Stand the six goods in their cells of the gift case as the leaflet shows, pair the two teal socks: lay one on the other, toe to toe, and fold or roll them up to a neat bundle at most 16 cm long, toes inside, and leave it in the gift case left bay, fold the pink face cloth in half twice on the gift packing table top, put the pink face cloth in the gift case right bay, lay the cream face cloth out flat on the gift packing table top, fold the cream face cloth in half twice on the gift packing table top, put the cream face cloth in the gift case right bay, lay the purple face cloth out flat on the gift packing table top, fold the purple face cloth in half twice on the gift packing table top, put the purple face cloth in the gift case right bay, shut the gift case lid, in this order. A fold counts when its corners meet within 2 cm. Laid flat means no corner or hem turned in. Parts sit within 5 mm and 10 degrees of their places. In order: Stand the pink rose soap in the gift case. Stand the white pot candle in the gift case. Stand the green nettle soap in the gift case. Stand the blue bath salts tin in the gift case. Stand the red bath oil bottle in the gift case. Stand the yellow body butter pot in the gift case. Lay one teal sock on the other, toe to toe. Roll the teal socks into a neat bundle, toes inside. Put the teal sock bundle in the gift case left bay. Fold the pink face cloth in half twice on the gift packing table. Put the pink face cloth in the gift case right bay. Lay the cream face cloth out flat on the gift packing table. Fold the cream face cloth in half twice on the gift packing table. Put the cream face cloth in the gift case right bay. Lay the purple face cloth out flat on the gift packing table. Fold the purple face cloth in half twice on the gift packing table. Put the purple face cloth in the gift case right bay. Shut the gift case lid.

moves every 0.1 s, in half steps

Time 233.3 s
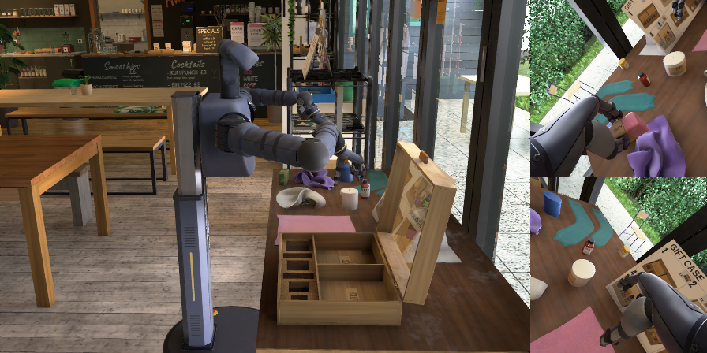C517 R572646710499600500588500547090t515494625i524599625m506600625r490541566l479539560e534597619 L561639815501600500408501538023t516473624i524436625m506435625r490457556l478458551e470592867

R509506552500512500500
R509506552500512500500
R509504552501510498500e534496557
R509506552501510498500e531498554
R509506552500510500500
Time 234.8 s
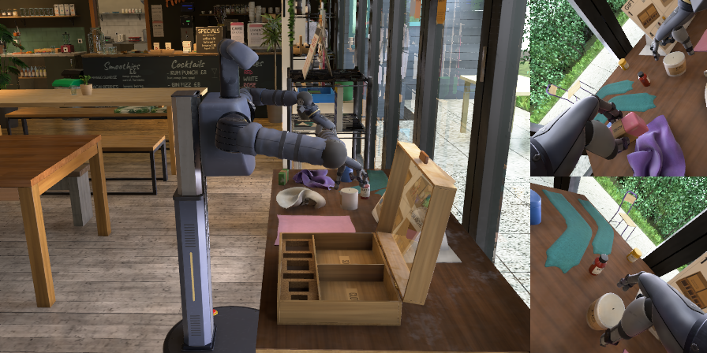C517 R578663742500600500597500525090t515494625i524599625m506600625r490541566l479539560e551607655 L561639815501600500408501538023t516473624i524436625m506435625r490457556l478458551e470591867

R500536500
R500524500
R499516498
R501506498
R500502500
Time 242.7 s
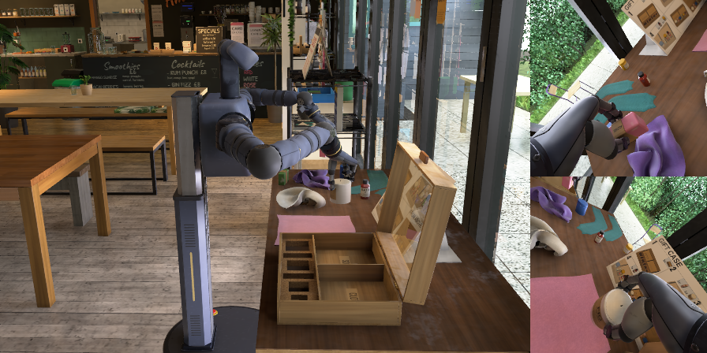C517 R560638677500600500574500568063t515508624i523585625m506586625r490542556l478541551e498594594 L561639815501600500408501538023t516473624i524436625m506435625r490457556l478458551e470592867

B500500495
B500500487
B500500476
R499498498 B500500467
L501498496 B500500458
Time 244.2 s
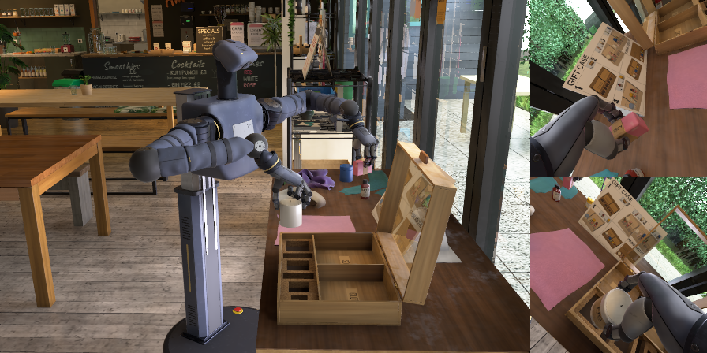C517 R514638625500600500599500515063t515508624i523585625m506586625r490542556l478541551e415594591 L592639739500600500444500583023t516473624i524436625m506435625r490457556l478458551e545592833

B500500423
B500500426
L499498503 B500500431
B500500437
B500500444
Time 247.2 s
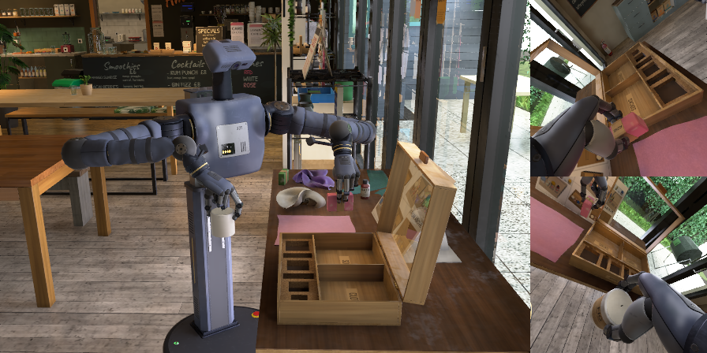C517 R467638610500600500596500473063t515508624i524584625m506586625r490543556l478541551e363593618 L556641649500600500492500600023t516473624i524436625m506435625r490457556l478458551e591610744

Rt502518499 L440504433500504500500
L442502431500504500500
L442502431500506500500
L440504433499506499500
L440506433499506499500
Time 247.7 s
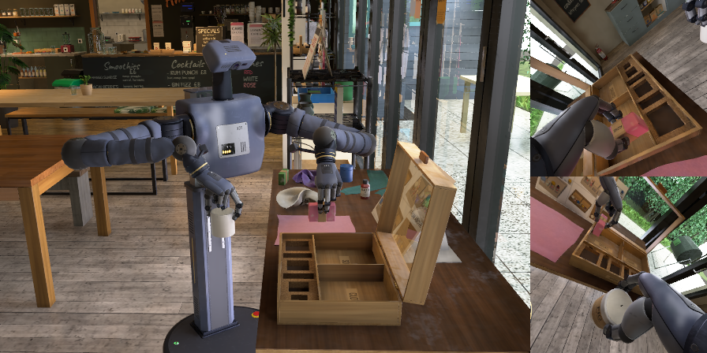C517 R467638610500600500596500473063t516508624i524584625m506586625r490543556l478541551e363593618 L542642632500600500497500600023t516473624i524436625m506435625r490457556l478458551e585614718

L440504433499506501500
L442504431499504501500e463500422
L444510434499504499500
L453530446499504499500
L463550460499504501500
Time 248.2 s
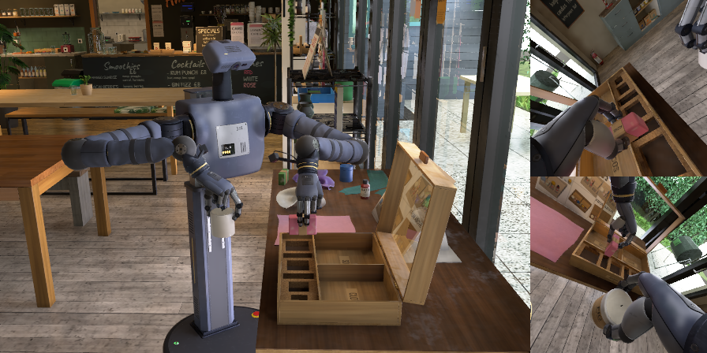C517 R467638610500600500596500473063t516508624i524584625m506586625r490543556l478541551e363594618 L525646613501600500502500600023t516473624i524436625m506435625r490457556l478458551e575616698

L481560479
L495556494
L500542500
L501526501
L501512501
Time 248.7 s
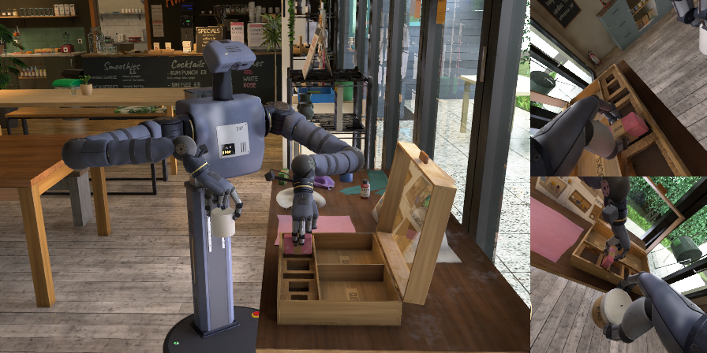C517 R467638610500600500596500473063t516508624i524584625m506586625r490543556l478541551e363594618 L522659610500600500503500600023t516473624i524436625m506435625r490457556l478458551e572623698

hold
hold
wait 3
L499496501
hold
hold
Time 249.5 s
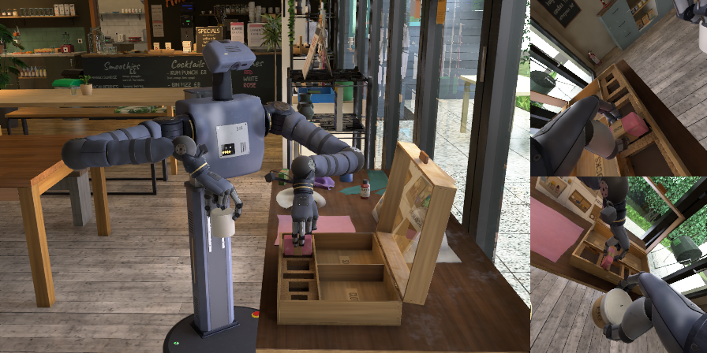C517 R467638610500600500596500473063t516508624i524584625m506586625r490543556l478541551e363594618 L522660610500600500502500600023t516473624i524436625m506435625r490457556l478458551e572623698

hold
L500502500
L500504500
L499506501
L499508501
L499512501
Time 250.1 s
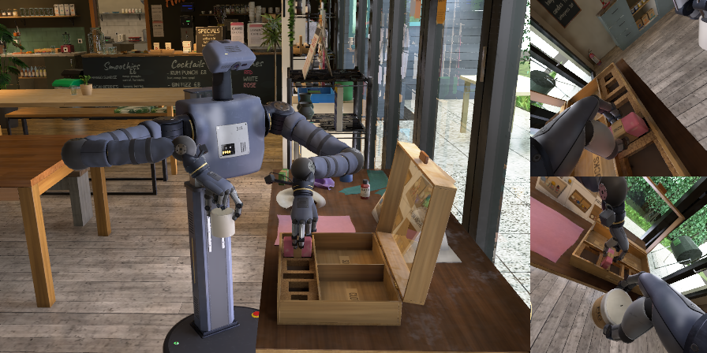C517 R467638610500600500596500473063t516508624i524584625m506586625r490543556l478541551e363594618 L522661610500600500502500600023t516473624i524436625m506435625r490457556l478458551e572624698

L500514500
L500516500
L499516501
L499514501
Rt500517499i499491500 L500510500
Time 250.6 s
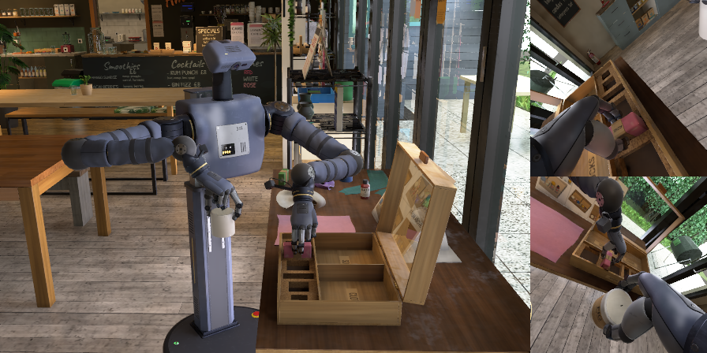C517 R467638610500600500596500473063t516508624i524584625m506586625r490543556l478541551e363594618 L522666610500600500503500600023t516473624i524436625m506435625r490457556l478458551e571626699

L501506501
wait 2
L500502500t502489497i499506498m499505498
Lt500499500i500501500m500501500
Lt500501500i500498500m500498500
Lt500502500i500497500m500497500
Lt500503500i500496500m500496500
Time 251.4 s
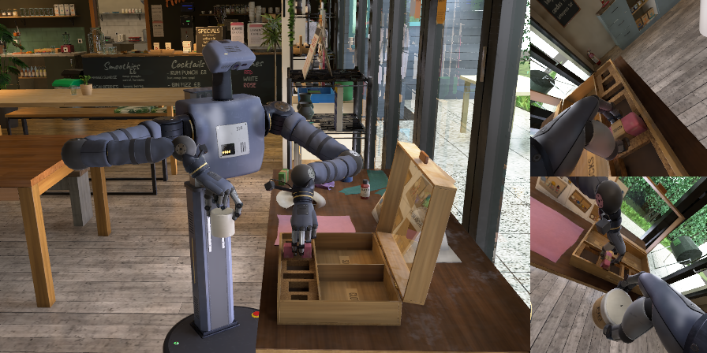C517 R467638610500600500596500473063t515508624i524584625m506586625r490543556l478541551e363594618 L522666610500600500503500600027t516475624i524434625m506434625r490457556l478458551e571627699

Lt500507500i500492500m500492500r500501502l500501501
Lt500506500r500503503l501503503
Lt499503500r500502506l500501504
Lr500501504l500501503
Lr500500503l500499504
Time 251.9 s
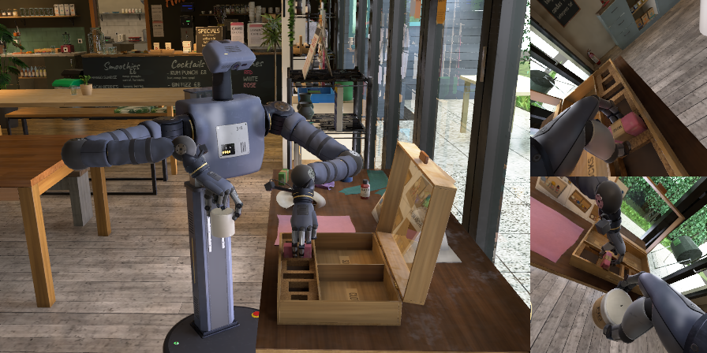C517 R467638610500600500596500473063t515508624i524584625m506586625r490543556l478541551e363594618 L522667610500600500503500600040t515481624i524426625m506426625r490460561l478460554e571627699

Lr500500502l501501505
Lr500500502l501501504
Lr500500502
Lr500500502
Lr500500502
L499494501r500500502
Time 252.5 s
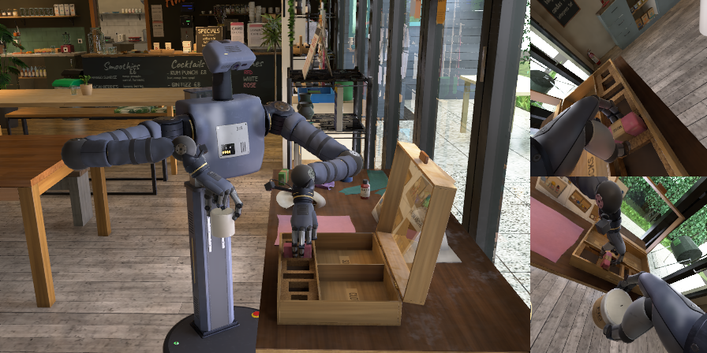C517 R467638610500600500596500473063t515508624i524584625m506586625r490543556l478541551e363594618 L522666610500600500502500600040t515481624i524426625m506426625r490460565l479461559e571627699

L499488501e504484496
L500476500e504484496
L501464501e505480493
L500460503e505482493
L501460501
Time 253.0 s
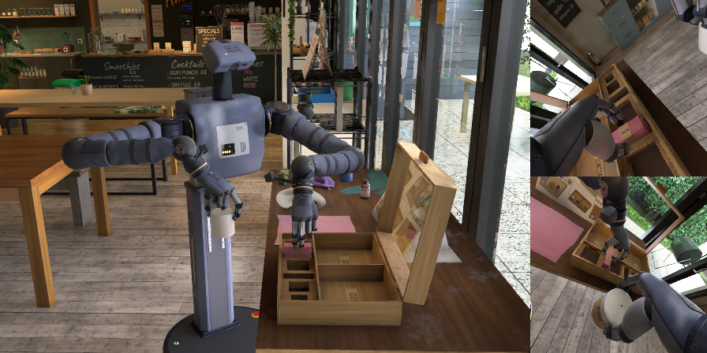C517 R467638610500600500596500473063t515508624i524584625m506586625r490543556l478541551e363594618 L522658610500600500502500600040t515481624i524426625m506426625r490460566l479461559e572622698

L500466500
L500476500
L499486501
L499494501
hold
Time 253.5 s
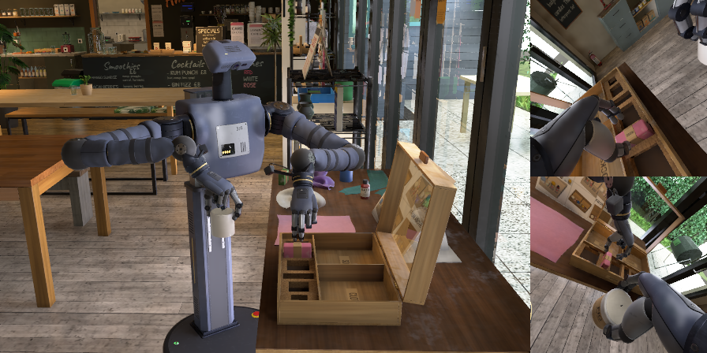C517 R467638610500600500596500473063t515508624i524584625m506586625r490543556l478541551e363594618 L522654610500600500502500600040t515481624i524426625m506426625r490460566l479461559e572620697

hold
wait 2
L501488501t500505500i499495500m500495500
L501472501
L504452507
L509442516
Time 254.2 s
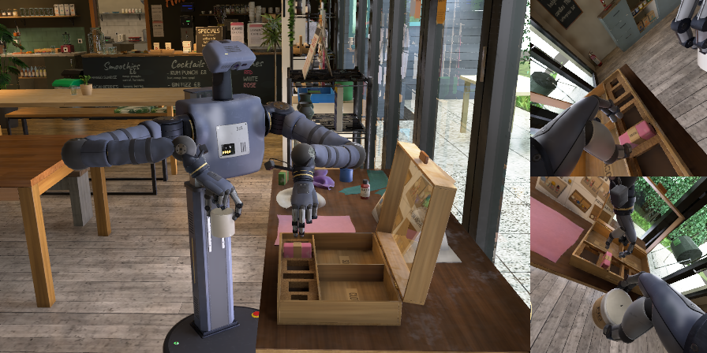C517 R467638610500600500596500473063t515508624i524584625m506586625r490543556l478541551e363594618 L522650610500600500503500600048t515485624i523422625m506421625r490460566l479461559e573618696

L527452541500496500500
L541470565500494500500
L551486578500494500500e544492574
L554494581500494500500e542490581
L552496580500494500500
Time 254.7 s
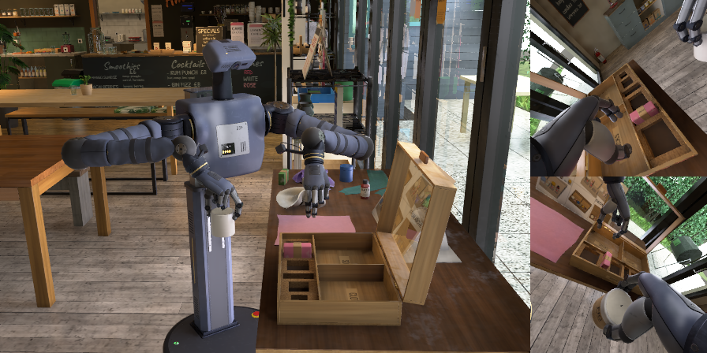C517 R467638610500600500596500473063t515508624i524584625m506586625r490543556l478541551e363593618 L533641627500600499498501600050t515486624i523421625m506421625r490460566l479461559e583614712

R500498500 L549498580503494500500
R507498502500496500500 L549496580503492500500
R514498506500492500500 L552496580
R525498509500486500500 L554498581501494501500
R535498511500480500500 L554498581501492501500
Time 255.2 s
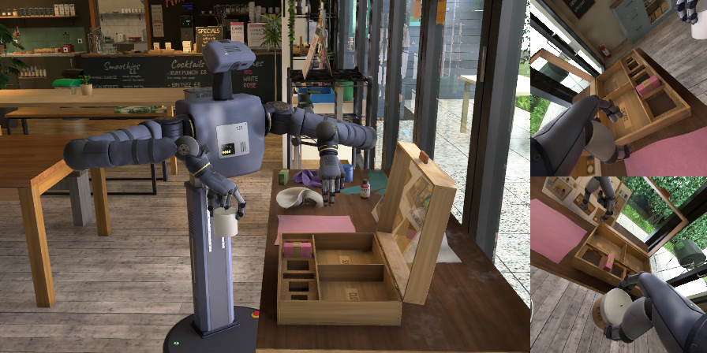C517 R470638611500600500598500479063t515508624i524584625m506586625r490543556l478541551e366594616 L547640648500600500492500600050t515486624i523421625m506421625r490460566l479461559e590611738

R543498514500476500500 L552496580500492500500
R548500516500474500500 L551496578500494500500
R550500516499472499500 L551498581503494500500
R552498518499472499500 L551496581503494500500
R552498518500472500500t502518499i498491499 L552496580500494500500
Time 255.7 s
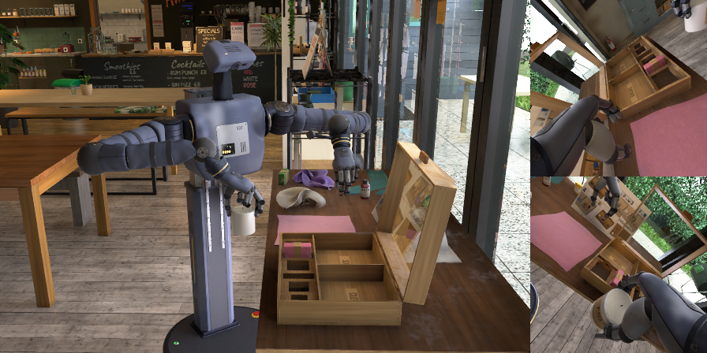C517 R483639615500600500600500504063t515508624i524584625m506586625r490543556l478541551e379595608 L562639670500600500485500599050t515486624i523421625m506421625r490460566l479461559e588602769

R549498517500472500500 L552496580500494500500
R549500517499472499500e555498479 L552496580500494500500
R549500517499472499500 L549496577500494500500
R550498516500472500500 L541498568500494500500e445452570
R550500516500472500500 L535498555500494500500
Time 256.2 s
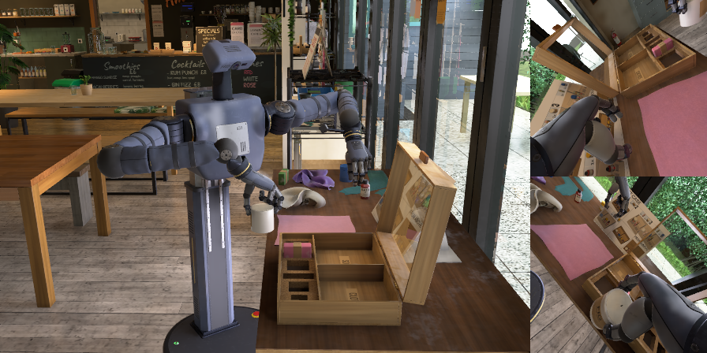C517 R497639619500600500595500531063t516508624i523585625m506586625r490543556l478541551e396595602 L575638691500600500480500598050t515486624i523421625m506421625r490460566l479461559e574585795

R552500515500472500500t500517499 L527498538
R550500516500472500500 L516500523501498501500
R550500516500472500500 L507500510
R550500516500472497500
R550498516500472497500
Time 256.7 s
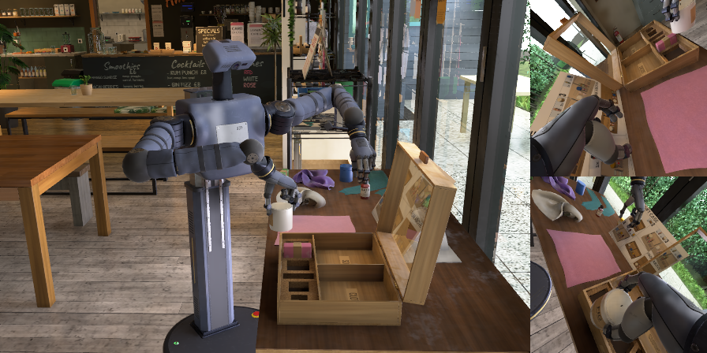C517 R511640623500600500584500555063t516508624i523585625m506586625r490543556l478541551e414598600 L579638697500600500478500597050t515486624i523421625m506421625r490460566l479461559e569582800

R549502517500472500500
R548514516499474501500e568504505
R543528514500476500500t499518499i500491500m501492500e559510508
R528538510499484499500
R510544505
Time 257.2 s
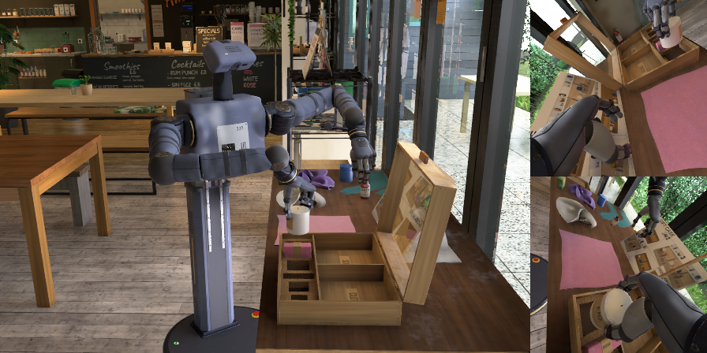C517 R523645627500600500569500572063t515508624i524585625m507586626r490543556l478541551e430601602 L579638697500600500478500597050t515486624i523421625m506421625r490460566l479461559e569582800

R500534500500498500500
R497520500
R500508500
hold
hold
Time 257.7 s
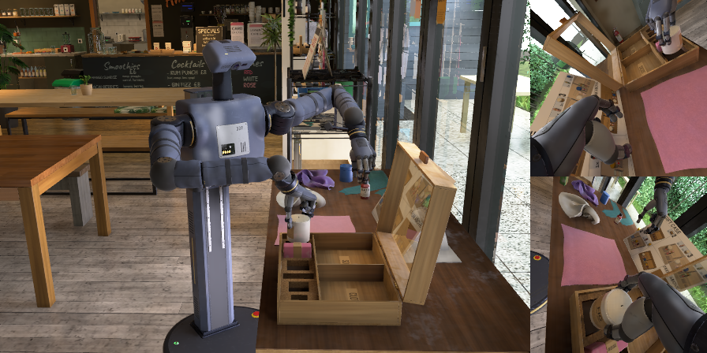C517 R523651627500600500568500573063t514508624i524585625m507586626r490543556l478541551e430605602 L579638696500600500478500597050t515486624i523421625m506421625r490460566l479461559e569582800

Rt502517499
hold
hold
R499500501
R499502501
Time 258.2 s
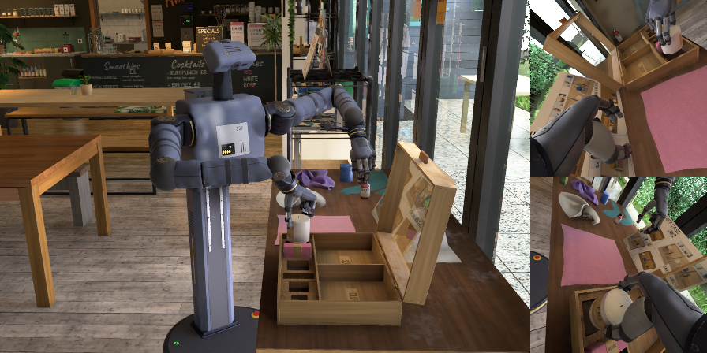C517 R523651627500600500568500573063t515508625i524585625m507586626r490543556l478541551e430605602 L579638696500600500478500597050t515486624i523421625m506421625r490460566l479461559e569582800

R497506500
R497510500499500499500
R497512500
R497514500
R499514501
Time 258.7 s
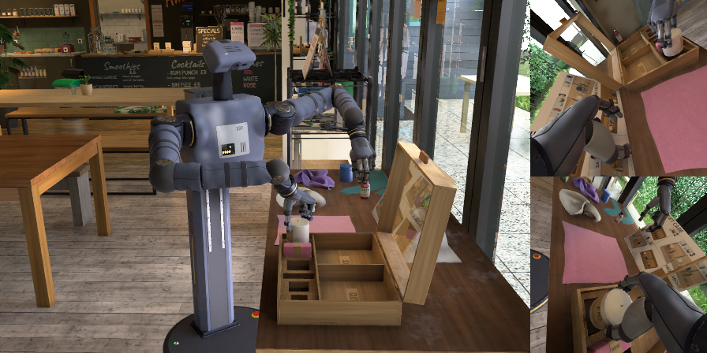C517 R522655627501600499568500573063t515508625i524585625m507586626r490543556l478541551e429607602 L579638696500600500478500597050t515486624i523421625m506421625r490460566l479461559e569582800

R499516501499498499500
R499516501
R499514501500500500500
R499514499
R500514500
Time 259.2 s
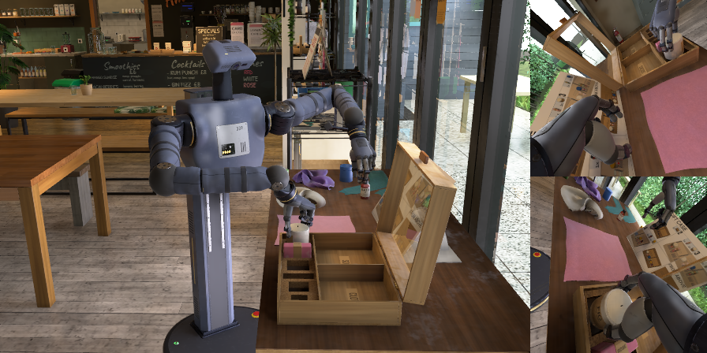C517 R522659627501600499568500573063t515508625i524585625m507586626r490543556l478541551e429609603 L579638696500600500478500597050t515486624i523421625m506421625r490460566l479461559e569582800

R500514500
R499510501
R499506501
R500502500
hold
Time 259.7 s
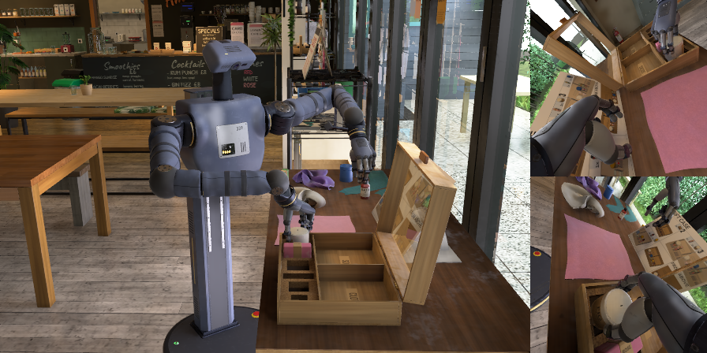C517 R522662627501600499568500573063t515508625i524585625m507586626r490543556l478541551e429611603 L579638696500600500478500597050t515486624i523421625m506421625r490460566l479461559e569582800

hold
R500502500t501509500i499495500m500496499
Rt499500500i499500500m500500501
Rt500499500i500502500m500502500
Rt500498500i500503500m500503500
Rt500497500i500504500m500504500
Rt500493500i500508500m500507500r500499502l500499502
Rr500497503l501497503
Rt500496500i500504500m500503499r500498506l500498505
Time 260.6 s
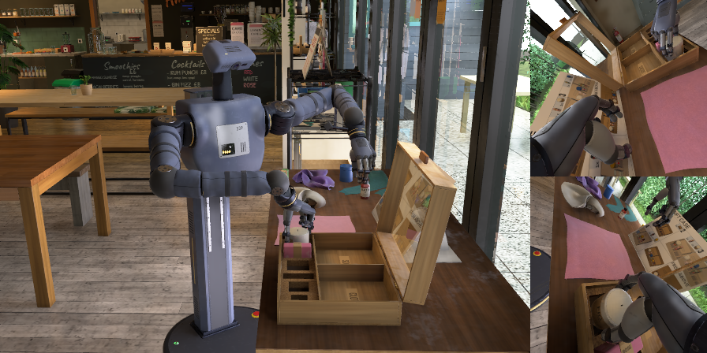C517 R522662627501600499568500573080t515500625i524594625m507594626r490541558l479539553e429611603 L579638697500600500478500597050t515486624i523421625m506421625r490460566l479461559e569582800

Rr500499504l500499503
Rm499500499r500500503l500500502
Rr500500502l501500502
Rr500500502
Rr500500502
Rr500500502l500500502
Rr500500502
R500494500r500500502
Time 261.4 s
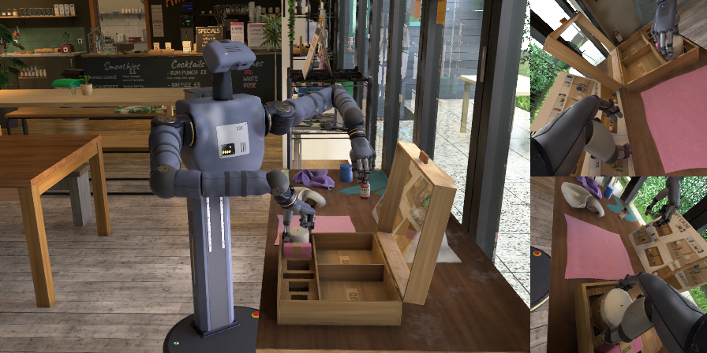C517 R522662627501600499568500573080t515499625i524594625m506594625r490540565l479539559e429611603 L579638697500600500478500597050t515486624i523421625m506421625r490460566l479461559e569582800

R500484500l500500501e500486497
R499472499e499478496
R497458497
R492448491500504500500
R487442480501508501500
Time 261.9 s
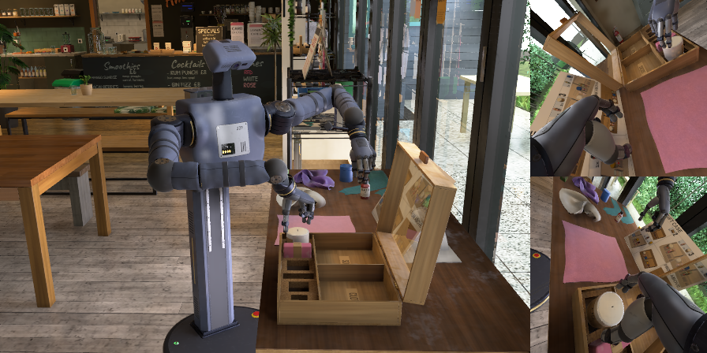C517 R521652626501600499569500572080t515499625i524594625m506595625r490540566l478539559e428606602 L579638697500600500478500597050t515486624i523421625m506421625r490460566l479461559e569582800

R479444468501510501500
R473448459500514500500
R472456458500514500500
R476464462501512501500
R483476472501510501500
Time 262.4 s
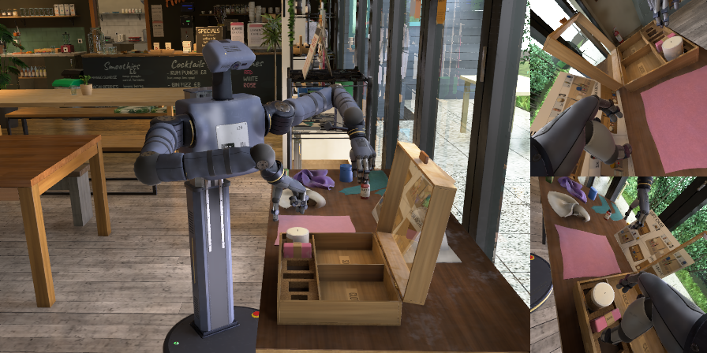C517 R514640616500600500577500563080t515499625i524594625m506595625r490540566l478539559e420600600 L579638697500600500478500597050t515486624i523421625m506421625r490460566l479461559e569582800

R489484483500506500500e487484498
R493490490500504500500
hold
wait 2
B500500501
B500500504
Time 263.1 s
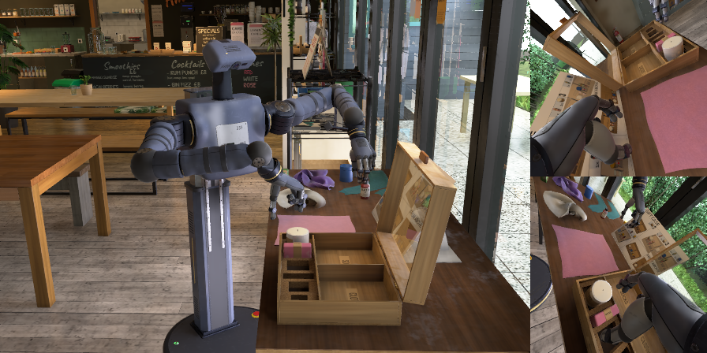C517 R513638614500600500579500561080t515499625i524594625m506595625r490540566l478539559e418598600 L579638697500600500478500597050t515486624i523421625m506421625r490460566l479461559e569582800

B500500510
B500500516
B500500521
R501500502 L500500503 B500500525
R501500502 L500500503 B500500530
